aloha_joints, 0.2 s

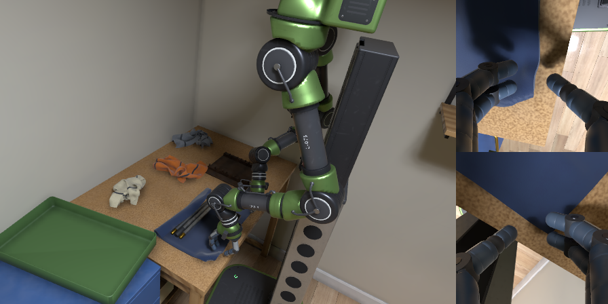R joints -53 -34 105 39 -61 91, 141 -58 53, 9 -1 -100, 56 -83 6, 30, tips 0 -24 146, 12 23 147, -12 23 147. L joints -9 -35 104 0 -100 0, 167 207 38, 16 -2 -99, -98 14 -16, 30, tips 0 24 145, 12 -23 146, -12 -23 146. Torso joints 816. Base. Camera -36 956 939, 25 -81 -52, -92 -37 13
[-0.149, -0.606, 1.808, 0.005, -1.740, 0.007, 0.24, 0.000, 0.024, 0.145, 0.012, -0.023, 0.146, -0.012, -0.023, 0.146, -0.926, -0.590, 1.834, 0.676, -1.065, 1.591, 0.24, 0.000, -0.024, 0.146, 0.012, 0.023, 0.147, -0.012, 0.023, 0.147, 0.816, 0.000, 0.000, 0.000]

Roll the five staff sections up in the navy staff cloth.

[-0.145, -0.623, 1.862, 0.003, -1.777, 0.003, 0.24, 0.000, 0.025, 0.146, 0.012, -0.023, 0.147, -0.012, -0.024, 0.146, -0.935, -0.576, 1.882, 0.619, -1.168, 1.540, 0.24, 0.000, -0.024, 0.146, 0.012, 0.023, 0.147, -0.012, 0.023, 0.147, 0.816, 0.000, 0.000, 0.000]
